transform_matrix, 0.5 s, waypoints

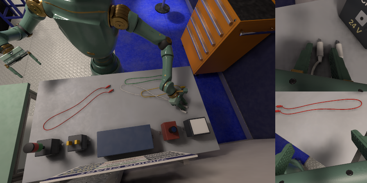R 429 -245 172, 41 71 -57, 87 -50 0, 110. L 423 734 15, 29 76 -58, 94 -34 1, 33. Base. Camera 731 427 840, -39 -3 -92, -17 98 4
right matrix: 0.284 0.866 0.412 0.429 0.489 -0.501 0.714 -0.245 0.824 -0.001 -0.566 0.172; gripper: 0.110
left matrix: 0.189 0.939 0.288 0.423 0.547 -0.344 0.763 0.734 0.815 0.014 -0.579 0.015; gripper: 0.033
base: 0.000 0.000 0.000

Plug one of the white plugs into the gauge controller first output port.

right matrix: 0.284 0.866 0.412 0.429 0.489 -0.501 0.714 -0.245 0.825 -0.001 -0.566 0.172
left matrix: 0.189 0.939 0.287 0.423 0.545 -0.344 0.765 0.736 0.817 0.012 -0.577 0.013
